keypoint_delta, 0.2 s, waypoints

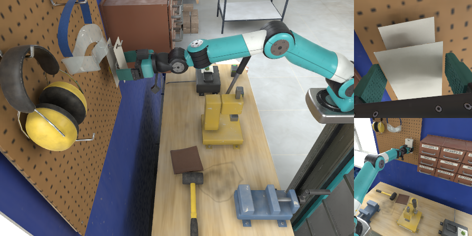R -199 474 706, -100 8 2, -2 0 -100, 94. Camera 1090, -3 72 69, 100 4 0

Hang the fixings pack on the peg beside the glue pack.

R509501499500500501500500501
